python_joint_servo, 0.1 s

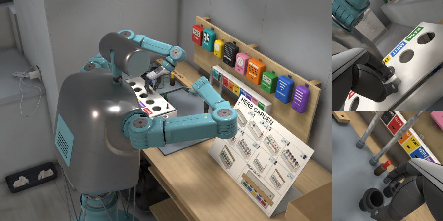R joints 113 31 -95 110 61 -72 70, 563 -63 96, 0 0 -100, 97 26 0, 58, tips 15 10 125, 24 83 126, 6 83 125. L joints 116 39 -98 100 135 -112 -117, 398 213 120, -12 4 -99, 99 -7 -12, 5, tips 17 -37 123, 23 -58 125, 7 -56 125. Torso joints 172. Base. Camera -426 -1315 1193, 42 71 -57, 86 -50 1
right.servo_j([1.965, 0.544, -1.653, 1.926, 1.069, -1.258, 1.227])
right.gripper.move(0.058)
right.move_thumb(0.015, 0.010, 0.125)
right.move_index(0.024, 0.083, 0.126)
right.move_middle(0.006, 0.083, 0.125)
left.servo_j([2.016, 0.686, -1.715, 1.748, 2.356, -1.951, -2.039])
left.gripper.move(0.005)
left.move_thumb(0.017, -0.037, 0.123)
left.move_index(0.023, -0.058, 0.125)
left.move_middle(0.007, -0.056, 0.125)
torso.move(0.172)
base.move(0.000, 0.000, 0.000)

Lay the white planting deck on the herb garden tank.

left.servo_j([2.015, 0.684, -1.715, 1.740, 2.355, -1.955, -2.043])
left.gripper.move(0.000)
left.move_thumb(0.023, -0.082, 0.093)
left.move_index(0.018, -0.033, 0.112)
left.move_middle(0.004, -0.031, 0.109)
